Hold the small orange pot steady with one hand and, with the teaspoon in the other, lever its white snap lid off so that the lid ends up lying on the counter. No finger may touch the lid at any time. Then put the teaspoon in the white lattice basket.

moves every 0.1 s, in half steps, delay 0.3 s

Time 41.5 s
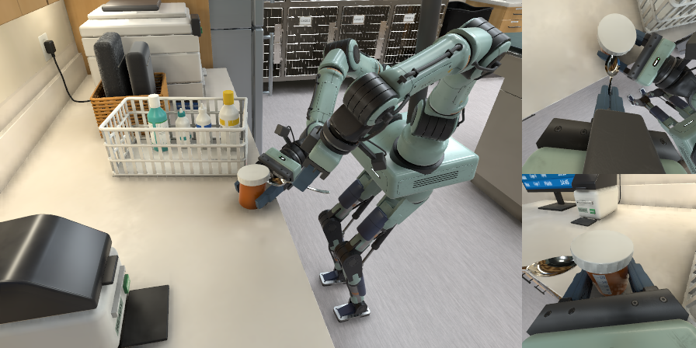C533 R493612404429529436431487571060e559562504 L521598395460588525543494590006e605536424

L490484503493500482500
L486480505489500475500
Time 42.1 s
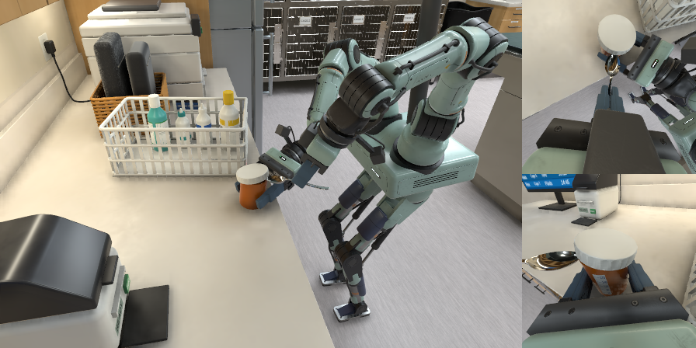C533 R493612404429529436431487571060e559562504 L520596396467592522543494590006e601538423

L500500500
hold
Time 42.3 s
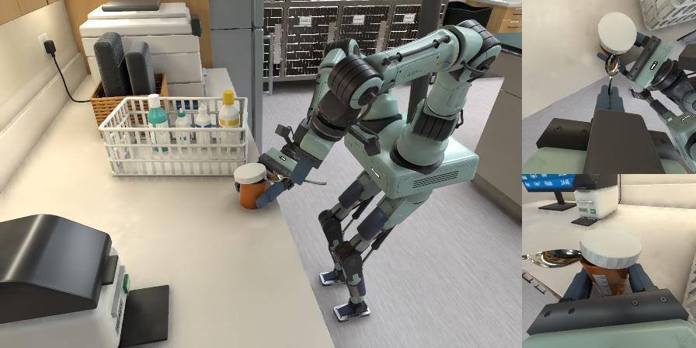C533 R493612404429529436431487571060e559562504 L519595396470593520543494590006e600538423

hold
R500498500502500504500 L498496500498498494500
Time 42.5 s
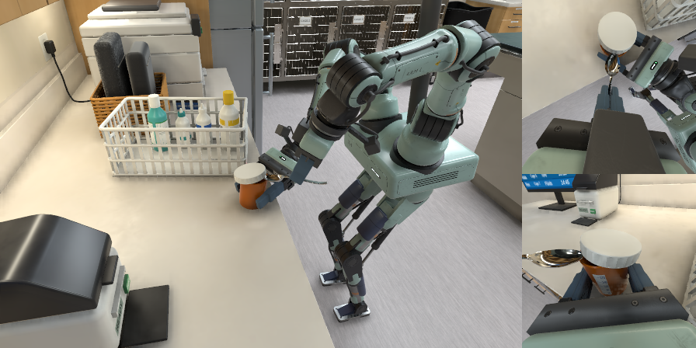C533 R493612404429529436431487571060e559562504 L519595396470593520543494590006e600538423

R502496500504500508500 L498494502497496490500
R504496498505500510500 L494490504493498484500
R504496498505500512500 L490488503493498482500
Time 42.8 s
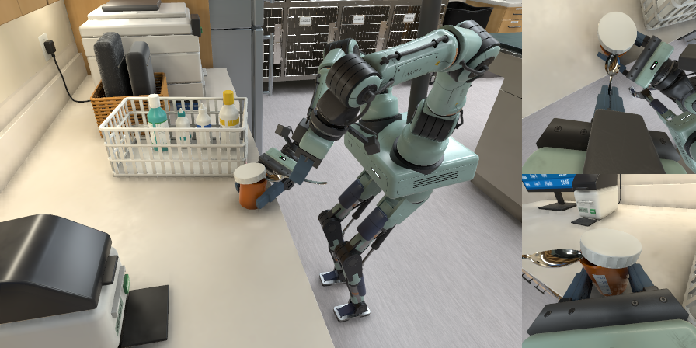C533 R493612404429529436431487571060e559562504 L519595396470593520543494590006e600538423

R504496498505500510500 L488490505493498484500
R502496498504500508500 L486494505
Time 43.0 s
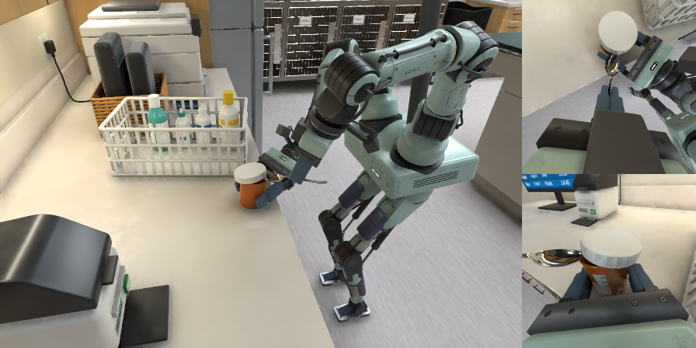C533 R493612404428528437431485571060e560562503 L519594396473594519542494591006e598539423

L490498503496500494500
hold
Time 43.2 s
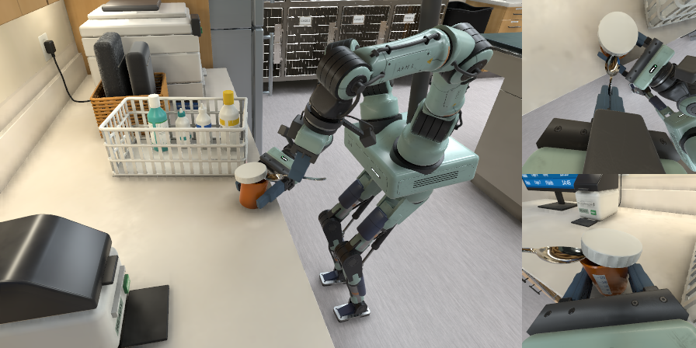C533 R493612404427527437432481571060e560562503 L518593396479596517541493591006e595541423

hold
hold
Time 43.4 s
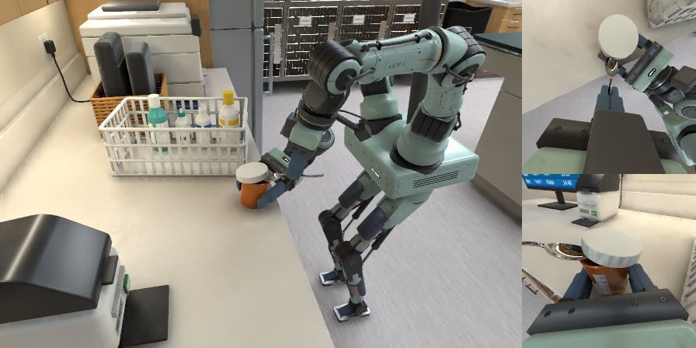C533 R494612404427526437432479571060e561562502 L517593397481597516540493591006e593541423

hold
L494502504
